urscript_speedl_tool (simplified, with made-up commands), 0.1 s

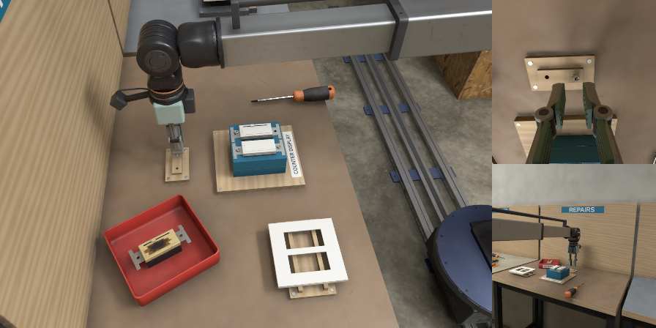R -144 643 587, 0 100 0, -10 0 99, 20. Base. Camera 700, 0 77 63, 100 0 0

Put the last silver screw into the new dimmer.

speedl(in_tool([0.000, 0.000, 0.036, 0.00, 0.00, 0.00]), a=5)
rq_move(203)
set_base([0.000, 0.000, 0.00])
